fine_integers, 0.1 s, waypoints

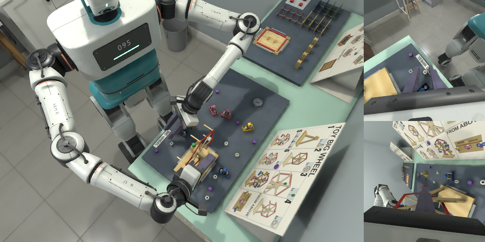R 571 27 186, -21 84 -50, 12 -48 -87, 0. L 343 -2 55, -15 -55 -82, -96 27 0, 32. Base. Camera 744 -178 972, -39 24 -89, 60 80 -5
57082,2724,18648,-20794,-2593,1520,0,34315,-186,5516,15847,-20790,4913,3166,0,0,0

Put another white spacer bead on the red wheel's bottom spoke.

57079,2720,18662,-20792,-2596,1515,29,34312,-186,4117,15860,-20795,4932,3166,-6,7,1
